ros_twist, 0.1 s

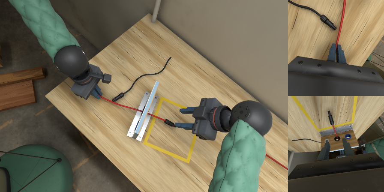R 830 79 151, -43 31 -85, -58 -82 0, 40. L 578 255 34, 23 -20 -95, -65 -76 0, 5. Camera 605 -6 717, 20 30 -93, 96 -24 13

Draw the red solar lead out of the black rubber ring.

right_twist: {linear: {x: 0.001, y: -0.002, z: 0.000}, angular: {x: 0.00, y: 0.00, z: 0.00}}
right_gripper: {position: 0.040}
left_twist: {linear: {x: -0.016, y: 0.026, z: 0.022}, angular: {x: 0.44, y: 0.50, z: 0.08}}
left_gripper: {position: 0.000}
